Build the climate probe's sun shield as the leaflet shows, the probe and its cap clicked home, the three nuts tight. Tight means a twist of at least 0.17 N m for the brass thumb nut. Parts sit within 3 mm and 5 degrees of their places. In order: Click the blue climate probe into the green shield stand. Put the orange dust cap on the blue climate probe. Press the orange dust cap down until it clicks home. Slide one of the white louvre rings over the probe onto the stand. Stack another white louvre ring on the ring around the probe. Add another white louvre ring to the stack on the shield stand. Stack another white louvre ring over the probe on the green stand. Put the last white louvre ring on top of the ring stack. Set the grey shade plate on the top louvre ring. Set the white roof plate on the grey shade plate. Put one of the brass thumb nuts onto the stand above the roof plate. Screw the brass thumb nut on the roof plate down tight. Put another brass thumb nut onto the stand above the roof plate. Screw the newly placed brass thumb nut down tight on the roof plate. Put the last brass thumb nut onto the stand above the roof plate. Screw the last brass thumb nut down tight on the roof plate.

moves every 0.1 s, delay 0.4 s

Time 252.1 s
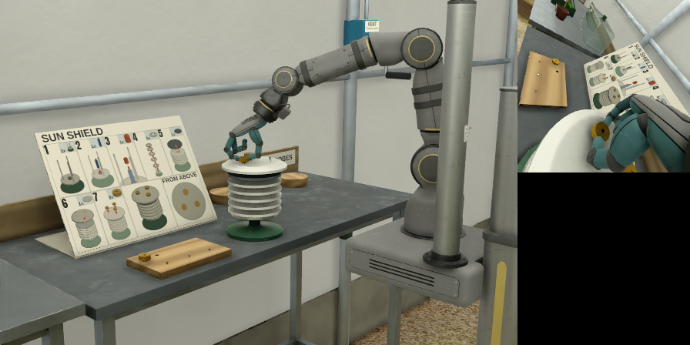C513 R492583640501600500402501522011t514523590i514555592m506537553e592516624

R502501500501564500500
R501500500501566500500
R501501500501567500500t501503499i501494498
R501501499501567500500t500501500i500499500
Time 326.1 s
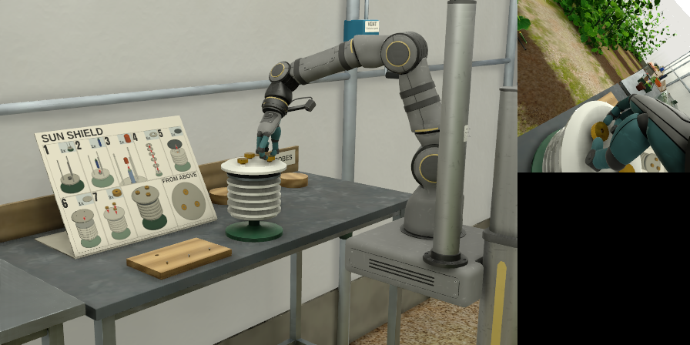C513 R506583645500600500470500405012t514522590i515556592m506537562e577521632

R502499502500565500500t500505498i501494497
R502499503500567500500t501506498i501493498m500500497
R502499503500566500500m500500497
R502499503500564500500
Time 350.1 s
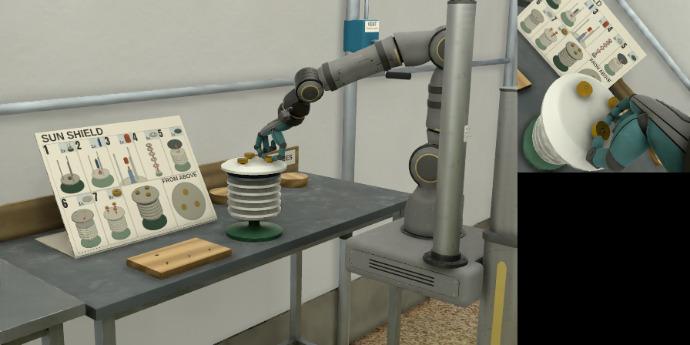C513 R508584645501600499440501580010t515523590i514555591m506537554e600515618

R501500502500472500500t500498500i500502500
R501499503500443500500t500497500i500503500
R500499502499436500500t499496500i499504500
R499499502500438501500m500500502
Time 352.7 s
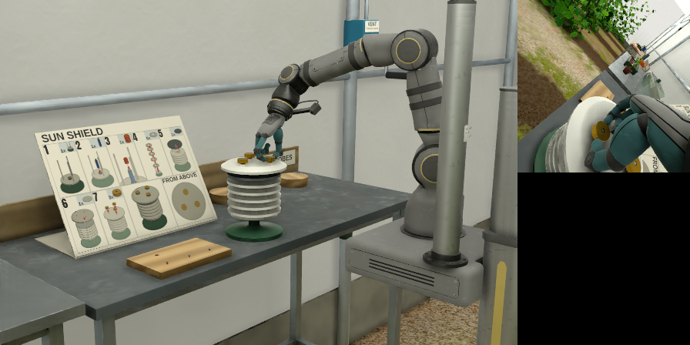C513 R506584645500600499431500427013t514521590i514557592m506537563e587517628

Rt501514495i502488493
R501499501t501513495i502487493
Rt502515495i503485493m500500497
hold
R501499500500506500500t502514494m500500497
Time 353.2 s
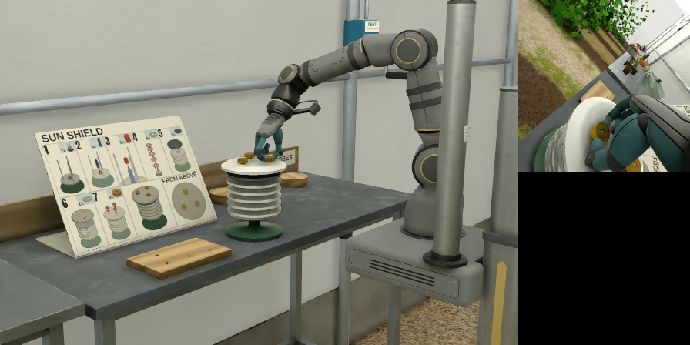C513 R506584645500600499431500427011t514522590i515554591m506537560e587517628

R501500500500516500500m500500497
R502500500500525500500
R501500501500529500500
R501500501500531500500m500500498
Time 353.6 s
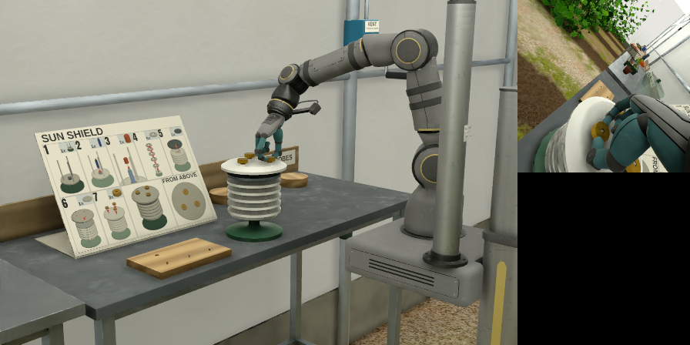C513 R506584645500600499431500428011t514522591i517554592m506537558e588517628

R501500501500531500500
R501500501500531500500
R501500500500530500500
R501500500500531500500
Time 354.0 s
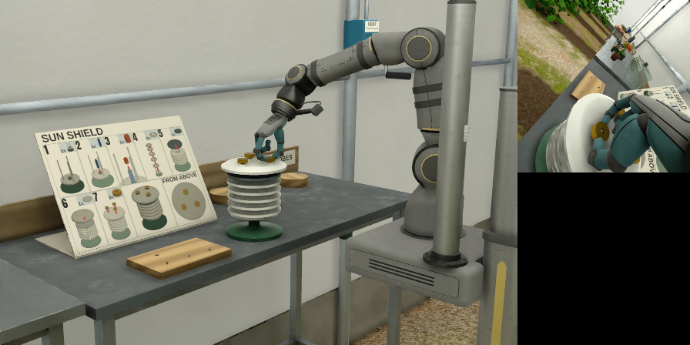C513 R506584645500600500410500456010t513523591i517554592m506537555e595516625

R501500500500531500500
R501500500500531500500t504514493m500501499
R501500500500530500500
R502500500500531500500
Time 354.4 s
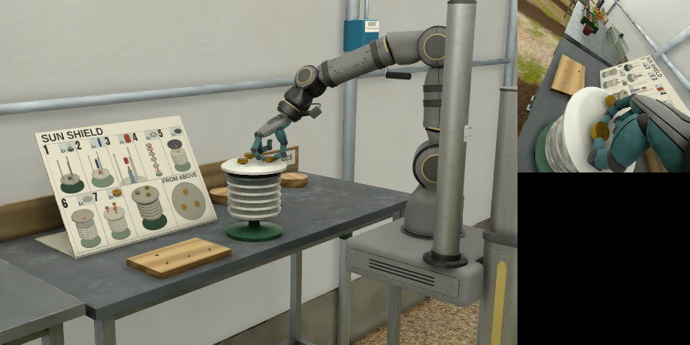C513 R507584645500600500401500488010t513523591i517554592m506537554e603515623

R502500500500531500500
R502500500500531499500t505514493
R501500500500531499500
R501500500500531500500
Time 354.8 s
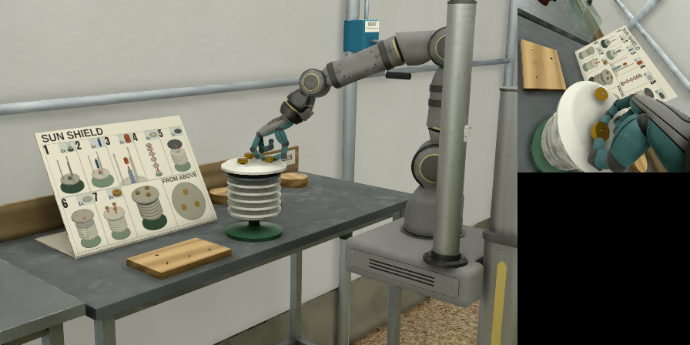C513 R507584645500600500405500531011t513523591i517555592m506538553e605515619

R501500499500531500500
R501500499500531500500
R501500499500531500500
R501500499500531500500
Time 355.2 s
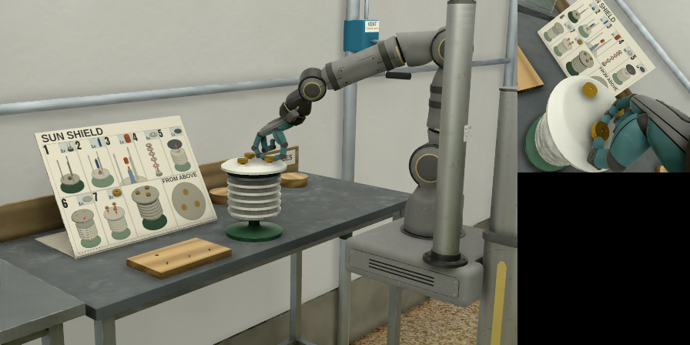C513 R507584645501600500421500561011t514523591i517555592m506538553e603515617

R501500499500531500500
R500500499500530500500
R500500499500530500500
R500500499499531500500
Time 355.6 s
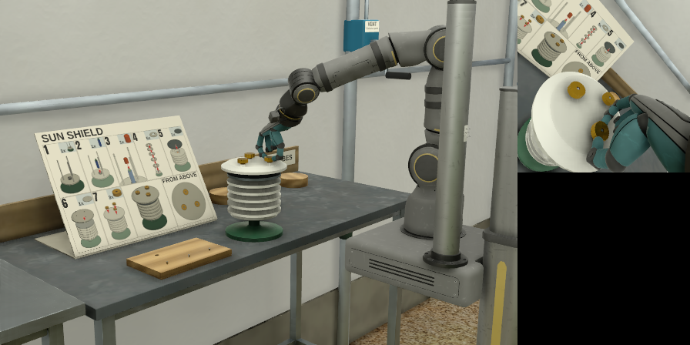C513 R508584645500600500454500589011t514523591i517555592m506538553e598515619

R500500499499531500500
R500500499500525500500
R500500500500515499500t504514493
R500500500
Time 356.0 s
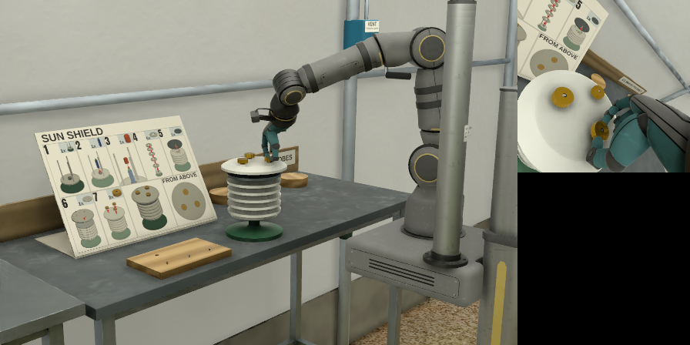C513 R508584645500600500490500600011t515523591i517555592m506538553e589516624

hold
hold
R500500500500506500500
R500500500500512500500e490503500
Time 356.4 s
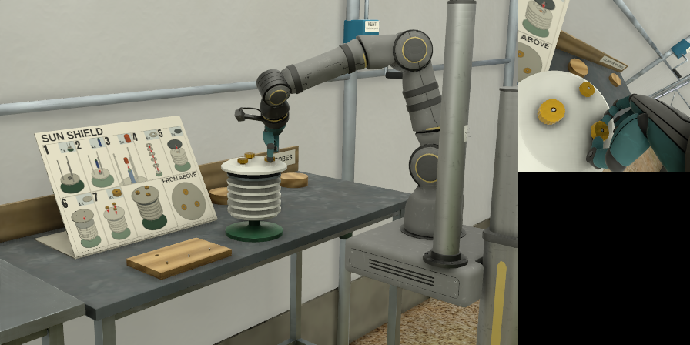C513 R508584645500600500513500599011t515523591i517555592m506538553e583518627

R500500500500517500500
R500500500499517500500
R500500500499512500500
hold
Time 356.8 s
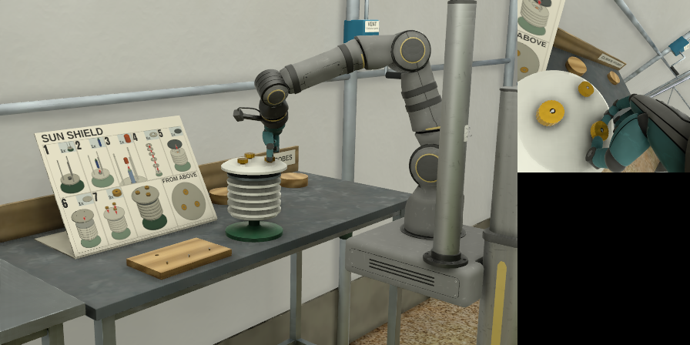C513 R508584645500600500517500599011t515523591i517555592m506538553e581519627

hold
hold
R500500501500507500500
R500500501500513500500
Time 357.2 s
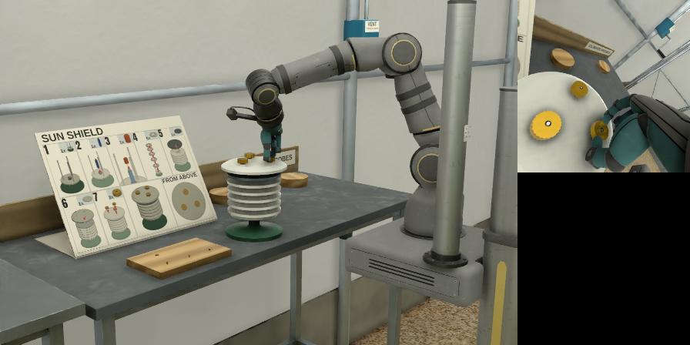C513 R508584644500600500535500594011t515523591i517555592m506538553e578520628

R500500501500517500500
R500500501500517500500
R500500501500512500500t504515493
hold
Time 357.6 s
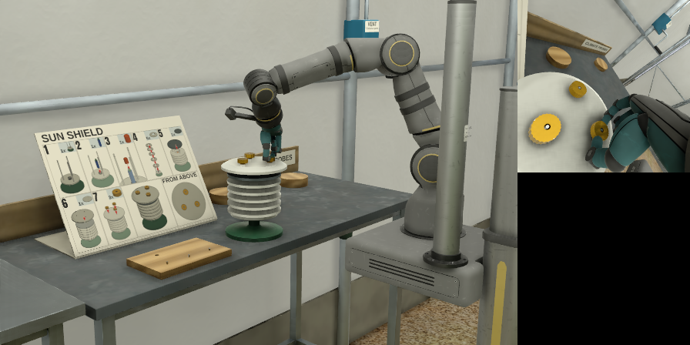C513 R508584644500600500541500591011t515522591i517555592m506538553e576521628

hold
hold
hold
Rt504511495i500487493
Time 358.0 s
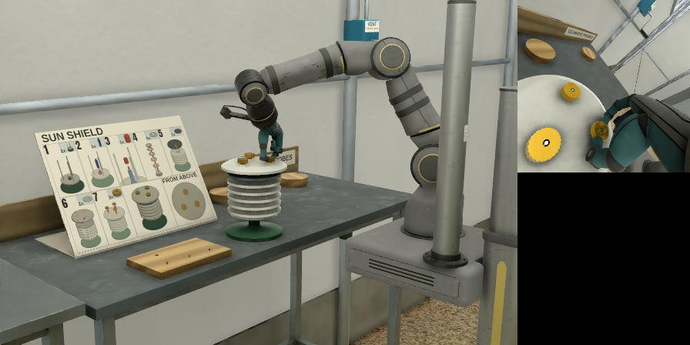C513 R508584644500600500555500584011t515523591i517555592m506538553e572522629

Rt501504498i499496498
Rt500499500i500501500
hold
Rt499498500i501502500
Rt499497500i500502500
Rt499494500i500506500m500500501
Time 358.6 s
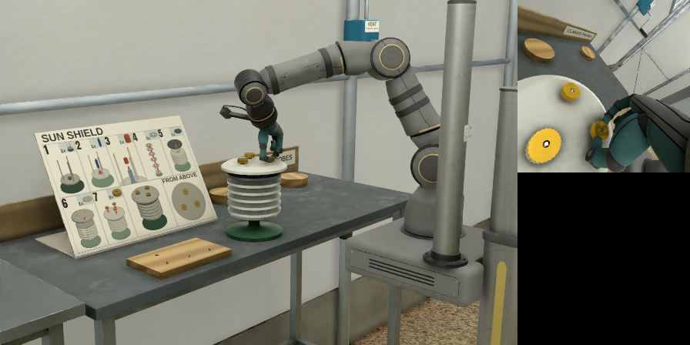C513 R508584644500600500555500584012t515522591i517556592m506538553e572522629

Ri498505500m500499505
Rt499498499m500498506
Ri498501499m500499506
Rt500501500i498500499m500500505
R501499501t500501500
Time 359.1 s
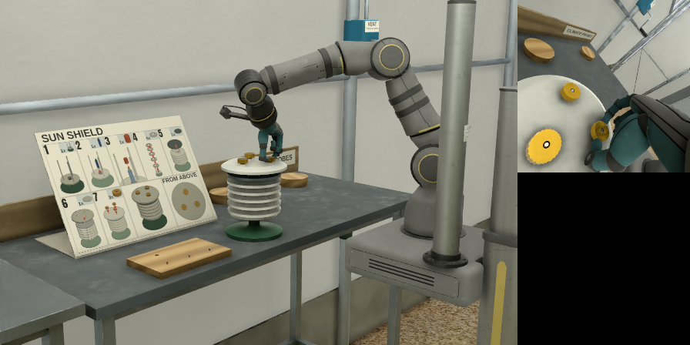C513 R508584644500600500555500583019t514517591i517560592m506538553e572522629

hold
hold
hold
R500500501499477500500m500500501
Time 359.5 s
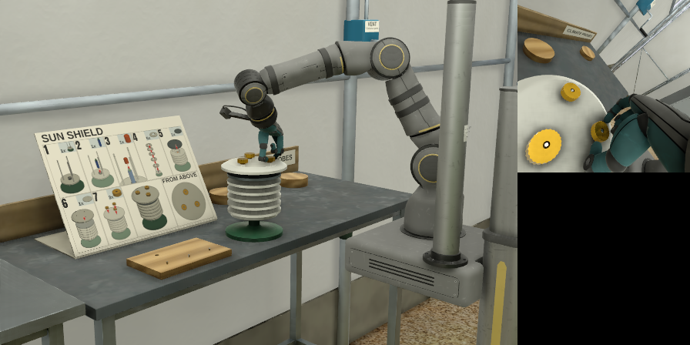C513 R508584644500600500555500583020t514516590i514562592m506536561e572522629

R500500502499454500500
R501500502500437500500
R501499502500434501500
R500500503500434501500
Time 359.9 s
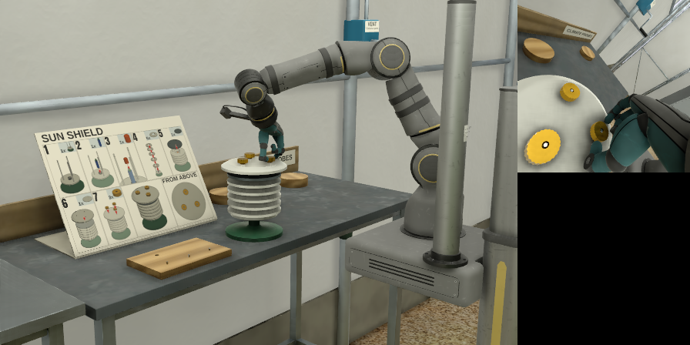C513 R508584644500600500550500587020t514517590i514562591m506537562e574522629

R500499502500438501500
R500498502501457501500
R499498502501479501500
R499499502500494500500
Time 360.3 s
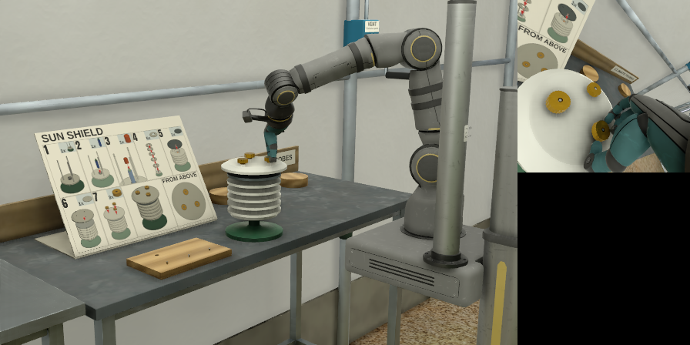C513 R508585645500600499462501593020t514517590i514562591m506537562e593516622

R499500501
hold
hold
R499500500
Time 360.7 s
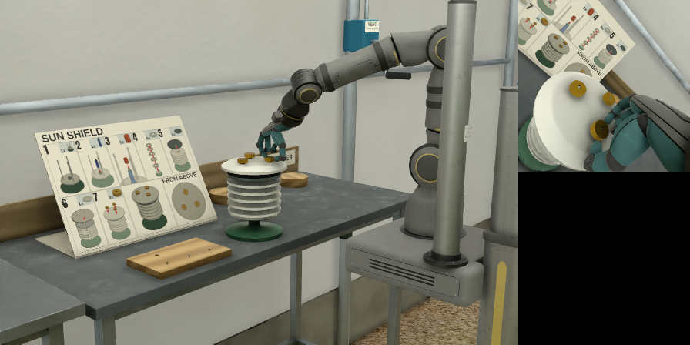C513 R508584645500600500438500578020t514517590i514562591m506537562e601515618

R498500500t500503500i500497500
Rt500505500i500495500
hold
Ri501495500
Ri501495500
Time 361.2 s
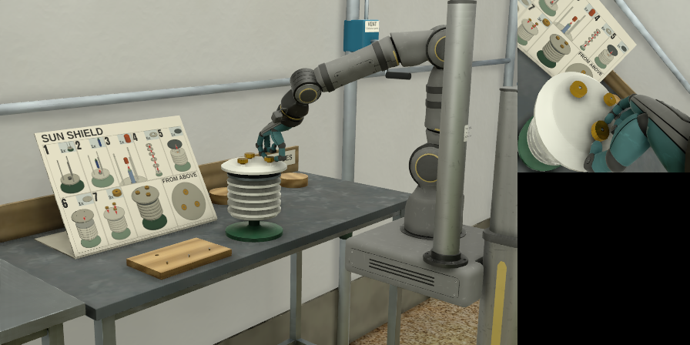C513 R507584645500600500438500578018t514518590i514560591m506537562e601515618

Rt500498500i500499500
R500500501t501503499i501495498m500500499
Rt501510497i502490495m500500497
Rt501514495i502486493
Ri502487493m500500497
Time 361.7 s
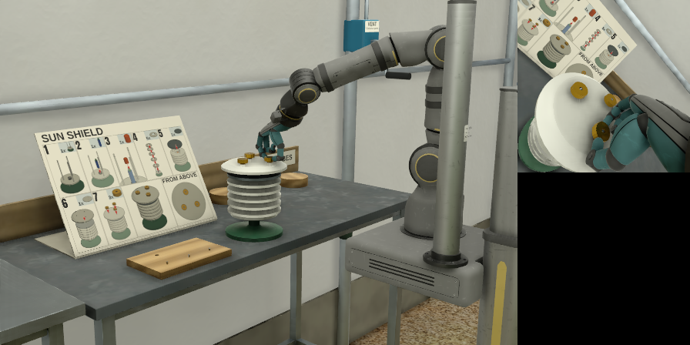C513 R507584645500600500438500578013t514521590i514556592m506537562e601515618

Rt502515494i503485492m500500497
hold
Ri503484492m500500497
hold
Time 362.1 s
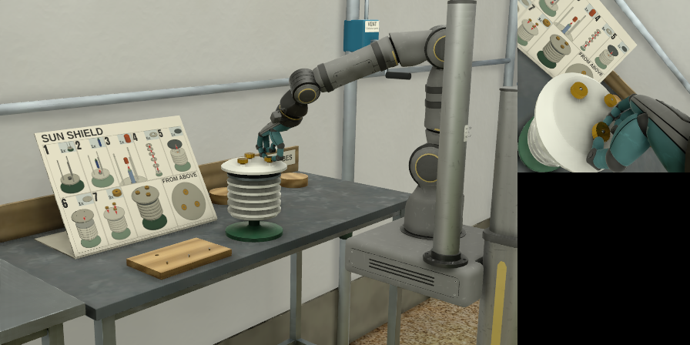C513 R507584645500600500438500578010t514523590i514555591m506537559e601515618

R500500501500501500500
R500500501500507500500m500500498
R500500501500513500500
R500500501500517500500
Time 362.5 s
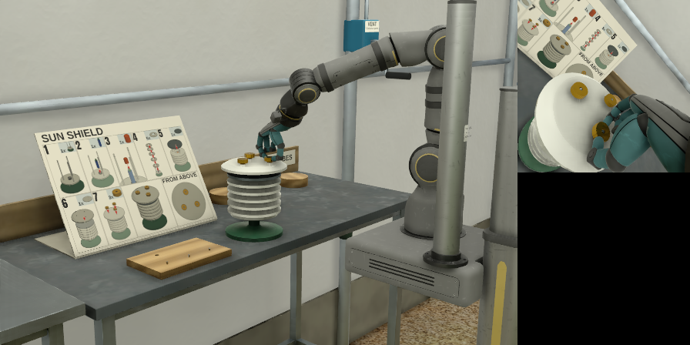C513 R507584645500600500438500578010t514523591i514555592m506537556e601515618

R501500501500517500500m500501498
R501500501500512500500
hold
hold
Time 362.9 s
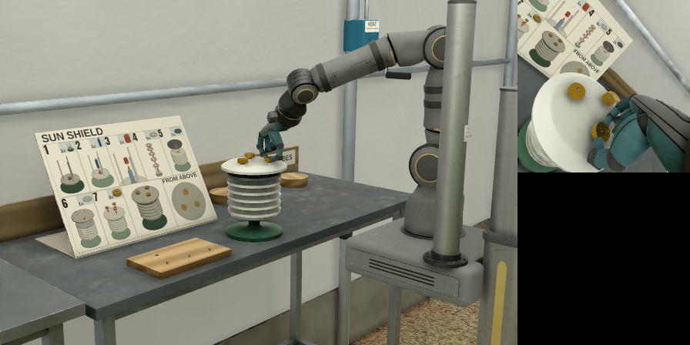C513 R507584645500600500450500587010t513523591i515555592m506537554e599515619

hold
R500500501499506500500
R500500500499513500500
R500500500500517500500
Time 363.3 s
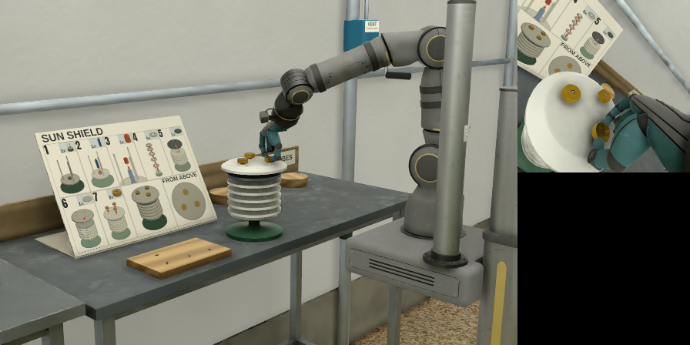C513 R507584645500600500457500590011t513523591i515555592m506538553e597515620

R501500500500517500500
R501500500500512500500
hold
hold
hold
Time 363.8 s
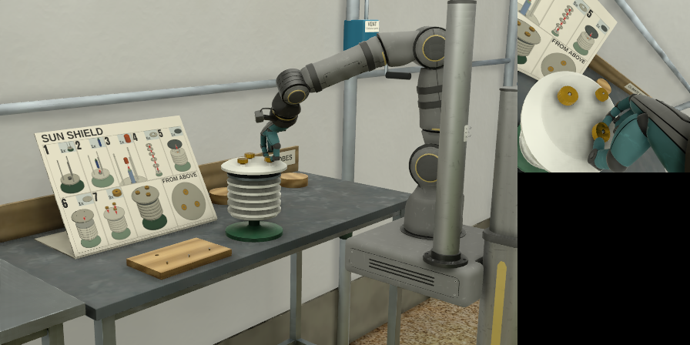C513 R507584645500600500473500596011t512523591i515555592m506538553e593516622

R501500501500506500500
R500500501500513500500
R500500501500517500500
R500500501500517500500
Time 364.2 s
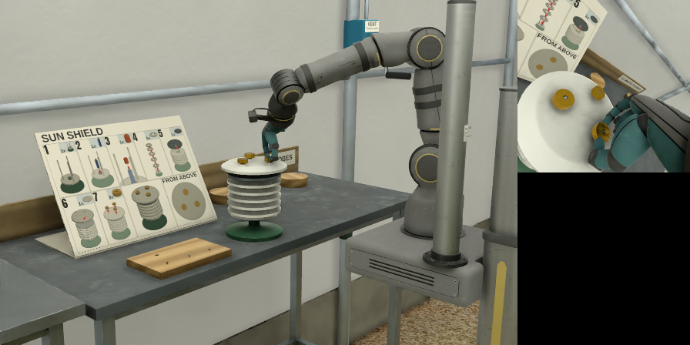C513 R507584645500600500478500598011t512523591i515555592m506538553e591516623

R501500501500512500500t506515493
hold
hold
hold
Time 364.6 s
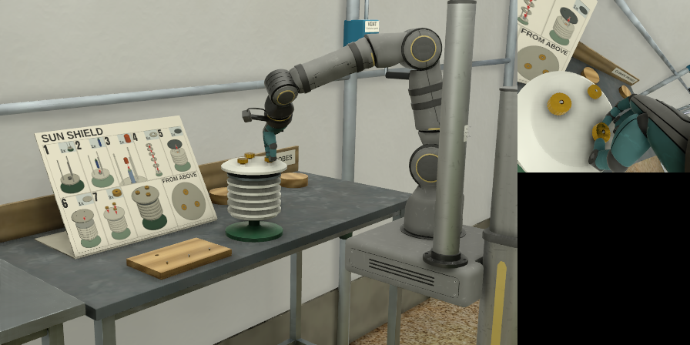C513 R507584645500600500498500600011t511523591i515555592m506538553e587517625

R499500500500507500500
R500500500500513500500
R500500500500517500500
R499500500500517500500
R499500500500512500500
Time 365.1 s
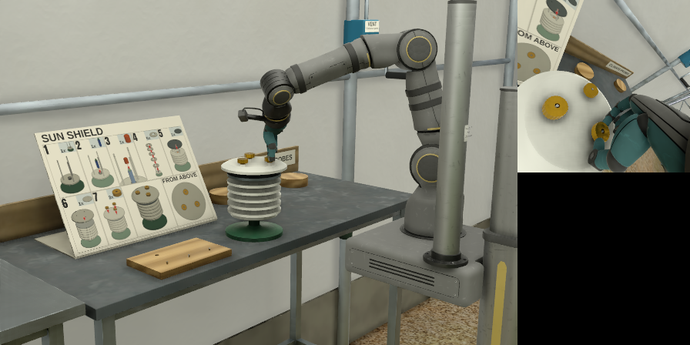C513 R508584645500600500503500600011t512523591i515554592m506538553e585517625

hold
R499500501499502500500
hold
hold
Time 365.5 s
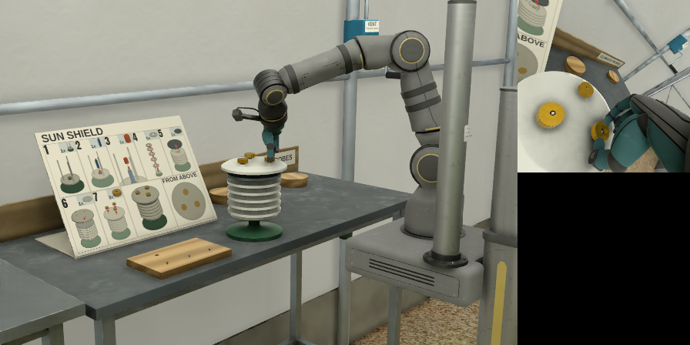C513 R508584645500600500522500598010t512523591i515554592m506538553e580519627

R500500501500507500500
R500500500500512500500
R500500500500511500500
Rt507515492i502486492
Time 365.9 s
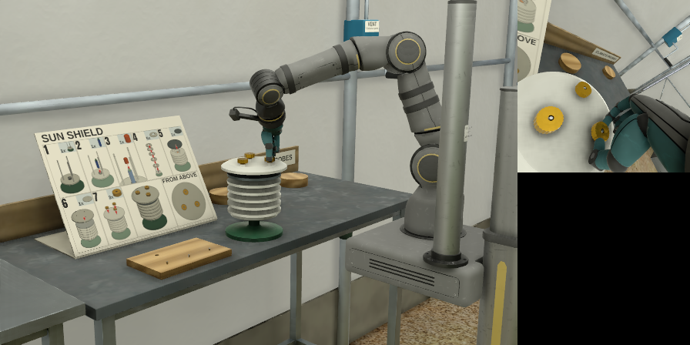C513 R508584645500600500523500597010t512523591i515554592m506538553e580519627

hold
R500500501
hold
R500500501500502500500
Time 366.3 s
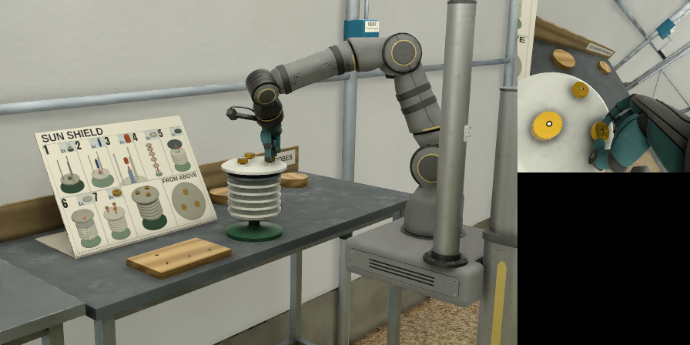C513 R508584644500600500533500594010t512523591i515554592m506538553e578520628

R500500501500507500500
R500500501500512500500
R500500501500511500500
hold
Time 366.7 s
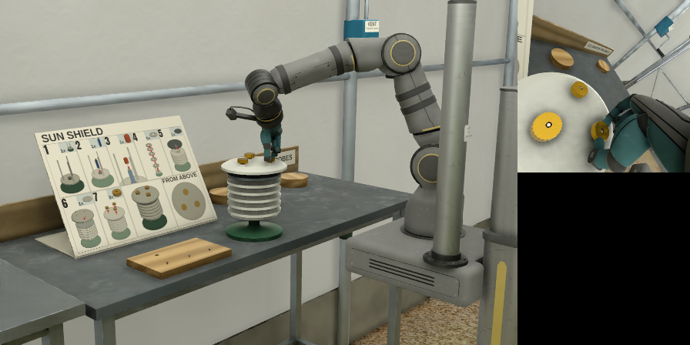C513 R508584644500600500534500594010t513523591i514554592m506538553e578520628

hold
R500500502
hold
R500500502499502500500
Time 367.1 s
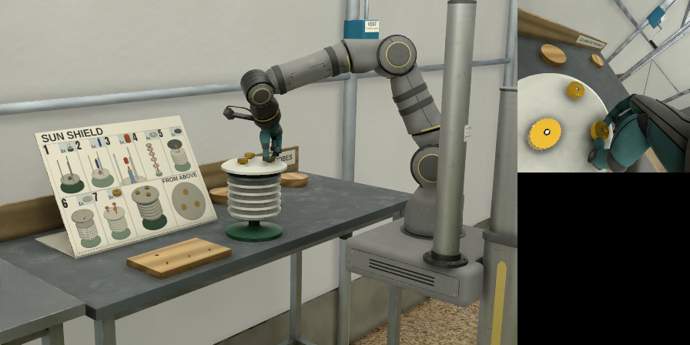C513 R508584644500600500544500590010t513523591i514554592m506538553e575521629

R500500502499507500500
R500500501500512500500
R500500501500511499500
hold
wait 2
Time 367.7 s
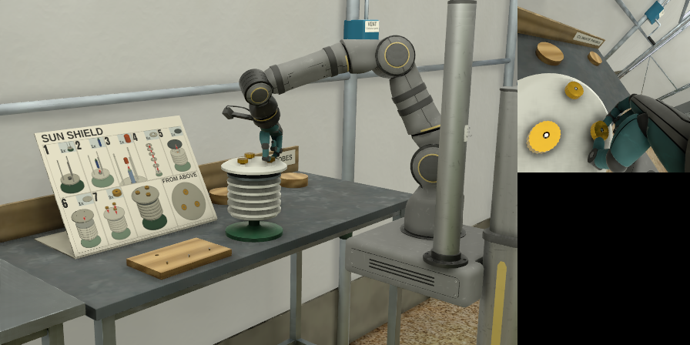C513 R508584644500600500550500587010t513523591i515554592m506538553e574522629

R500500502500493500500
R501500502500487500500t505512495i502489495
R501500502500488500500t502504499i501496499
R500500502t499500500i500501500
Rt498499500
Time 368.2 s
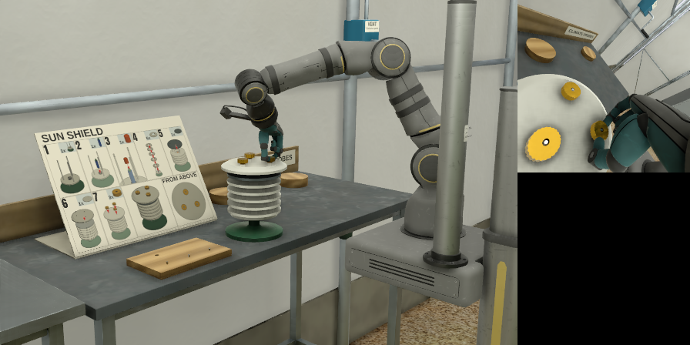C513 R508584644501600500552500585010t513523591i515554592m506538553e573522629

Rt498498500i499502500
Rt499497500i500502500
Rt499494501i499506500m500500502
Rt500495500m500499505
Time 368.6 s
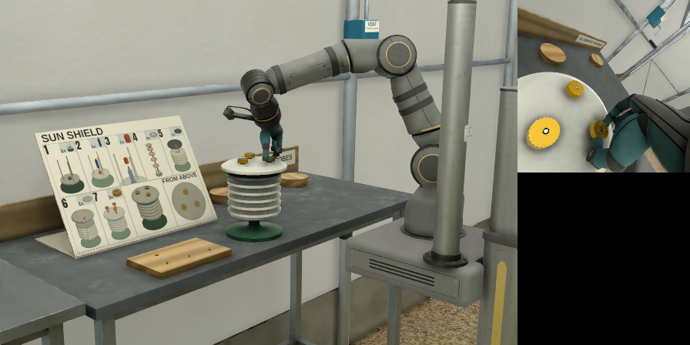C513 R508584644501600500543500590011t514522591i515555592m506538553e575521629

Rt501498499m500498506
Rm500499506
Rm500500505
hold
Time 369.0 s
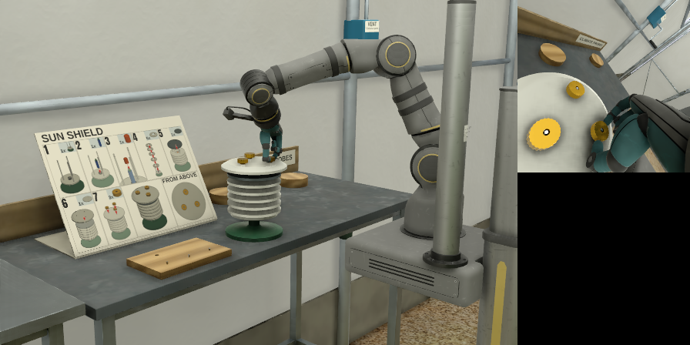C513 R508584644501600500543500590019t512517591i514561592m506537555e575521629

hold
R500500502500477501500
R500500502499453501500
R501499502500436500500
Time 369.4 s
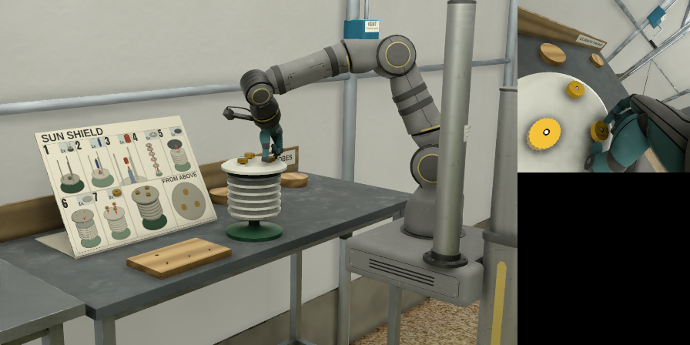C513 R508584644501600500543500590020t513517590i514562592m506536561e575521629

R501498502500438500500
R500499502501457500500
R500499502
hold
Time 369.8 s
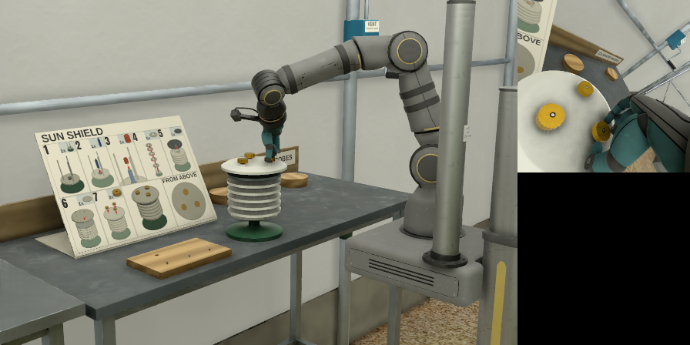C513 R508584645500600499498501600020t513517590i514562592m506536562e587517625

hold
hold
R499500501
R498500501499500500500t501503500i501497499
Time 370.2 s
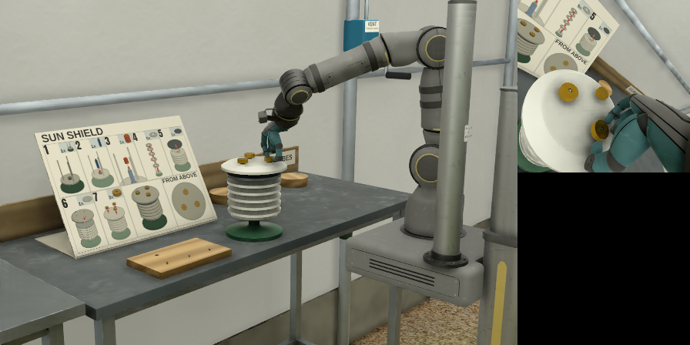C513 R508584645500600500462500592020t513517590i514562592m506536562e596515620

R498500501t501505500i501494499
Ri501495500
Ri500495500
Ri500495500
Rt500497500i500497500
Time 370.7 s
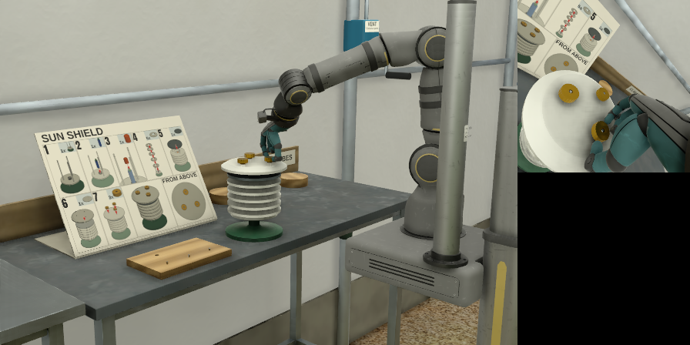C513 R507584645500600500462501592015t514520590i514558591m506536562e595515621

Rt500503499i501495498
Rt501510496i502491495m500500498
Rt502515494i503487492m500500497
Rt501513495
Rt501515494i502484492m500500497
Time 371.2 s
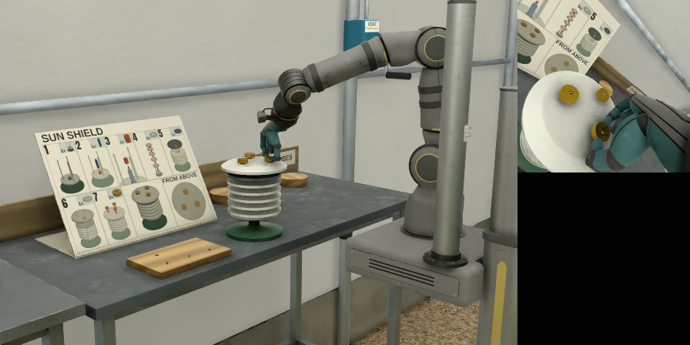C513 R507584645500600500462501592012t514521590i515554591m506536562e595515621

hold
Rm500500497
Rt502515493i493487492
R500500501500500500500
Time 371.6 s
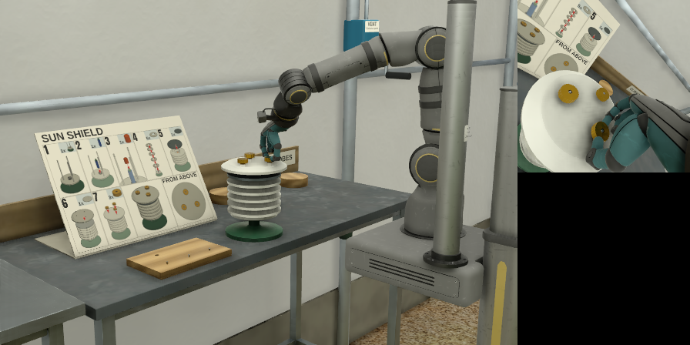C513 R508584645500600500462500592010t515522590i519554592m506537559e596515621

R500500501500506500500t504515493m500500498
R501500502500512500500
R501500502500517500500t505514493i493486491m500500498
R501501502500517500500
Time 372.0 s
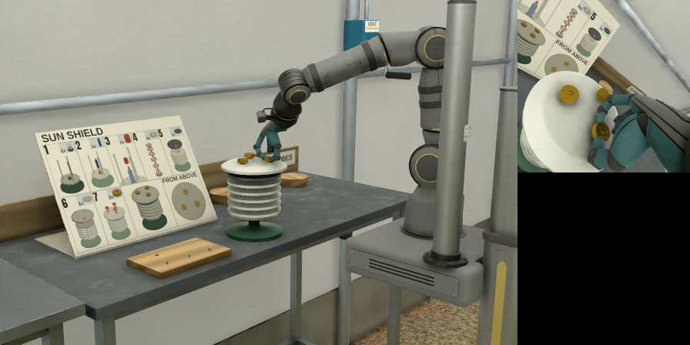C513 R507584645500600500462500592008t513523591i525551591m506537556e595515621

R502501503500512500500
Rt504513493i499487492m500501499
hold
Rt502514493i502488494
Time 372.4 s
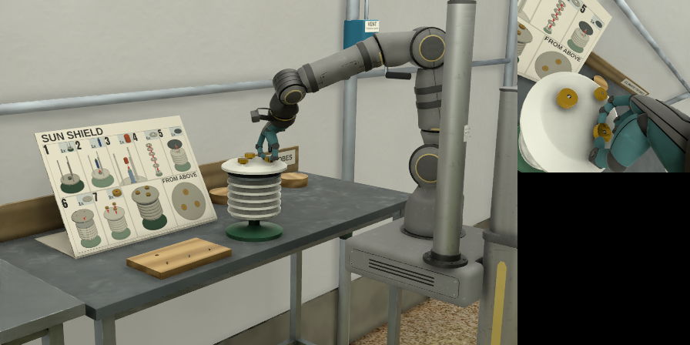C513 R507584644500600500478500598007t514524591i518552591m506537554e591516623

Rt498508497i502491497
hold
R502499500t496501500i500498499m500500502
R501500500t496491503i499509502m500499506
